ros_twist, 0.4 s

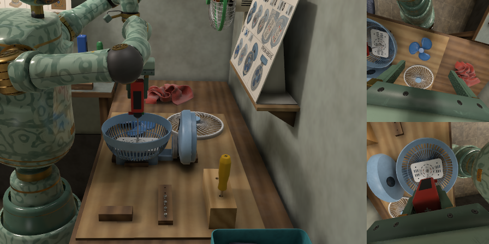R 385 -45 242, 0 -1 -100, -100 -2 0, 42. L 350 211 310, 0 0 -100, 0 100 0, 110. Base. Camera 449 -1219 700, 7 90 -43, 100 -6 4

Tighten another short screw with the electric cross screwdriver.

right_twist: {linear: {x: -0.001, y: 0.003, z: -0.002}, angular: {x: 0.00, y: 0.00, z: 0.00}}
right_gripper: {position: 0.032}
left_twist: {linear: {x: 0.000, y: 0.000, z: 0.000}, angular: {x: 0.00, y: 0.00, z: 0.00}}
left_gripper: {position: 0.110}
cmd_vel: {linear: {x: 0.000, y: 0.000}, angular: {z: 0.000}}
